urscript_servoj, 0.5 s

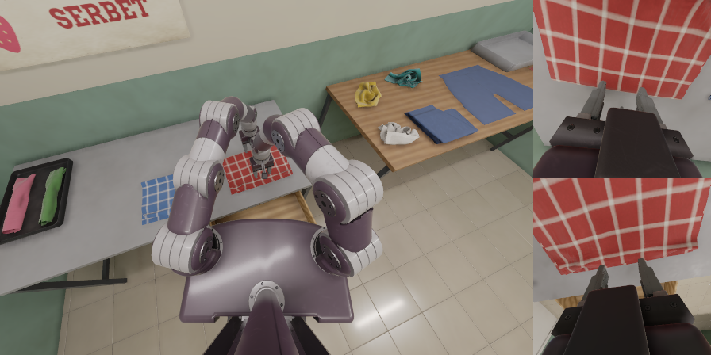R joints -30 34 45 71 0 31 11, 424 22 872, 0 0 -100, 34 -94 0, 56. L joints -12 67 2 67 0 44 -148, 570 77 875, 0 0 -100, -34 94 0, 56. Torso joints 758. Base. Head 0 62. Camera 7 0 1614, 47 0 -88, 0 -100 0
servoj([-0.5283, 0.5862, 0.7815, 1.2375, -0.0063, 0.5337, 0.1891]) # right
rq_move(104) # right
servoj([-0.2166, 1.1618, 0.0402, 1.1681, -0.0015, 0.7653, -2.5744]) # left
rq_move(104) # left
set_torso([0.758])
set_base([0.000, 0.000, 0.0000])
set_head([0.0009, 1.0834])

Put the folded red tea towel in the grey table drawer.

servoj([-0.5344, 0.7053, 0.8017, 1.1743, 0.0000, 0.4483, 0.1900]) # right
servoj([-0.2095, 1.2927, 0.0441, 1.0628, -0.0016, 0.7339, -2.5812]) # left
set_base([0.000, 0.000, -0.0001])
